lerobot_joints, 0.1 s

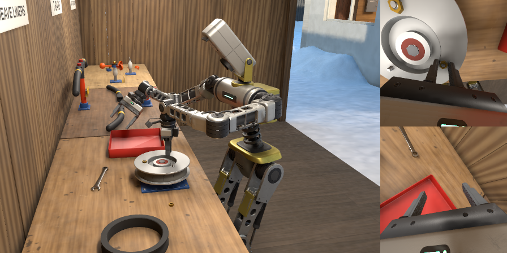R joints 35 54 -19 111 -132 78 -25, 541 -328 170, 71 5 -71, 59 -60 54, 88. L joints 86 14 -87 92 -94 92 -135, 421 -5 107, 0 -1 -100, -55 -83 1, 25. Torso joints 420. Base. Camera 1026 1362 753, -44 -84 -33, -89 46 0
{"right_j1.pos": 34.6, "right_j2.pos": 54.2, "right_j3.pos": -18.7, "right_j4.pos": 111.3, "right_j5.pos": -132.0, "right_j6.pos": 77.7, "right_j7.pos": -24.9, "right_grip.pos": 80, "left_j1.pos": 86.0, "left_j2.pos": 13.8, "left_j3.pos": -86.7, "left_j4.pos": 92.1, "left_j5.pos": -93.5, "left_j6.pos": 92.2, "left_j7.pos": -135.5, "left_grip.pos": 23, "t1.pos": 420.4, "forward.pos": 0.0, "left.pos": 0.0, "turn_left.pos": 0.0}

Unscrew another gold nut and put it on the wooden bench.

{"right_j1.pos": 34.6, "right_j2.pos": 54.2, "right_j3.pos": -18.7, "right_j4.pos": 111.3, "right_j5.pos": -132.0, "right_j6.pos": 77.7, "right_j7.pos": -24.9, "right_grip.pos": 80, "left_j1.pos": 86.0, "left_j2.pos": 13.8, "left_j3.pos": -86.7, "left_j4.pos": 92.1, "left_j5.pos": -93.5, "left_j6.pos": 92.2, "left_j7.pos": -135.7, "left_grip.pos": 23, "t1.pos": 420.4, "forward.pos": -0.1, "left.pos": 0.0, "turn_left.pos": 0.0}
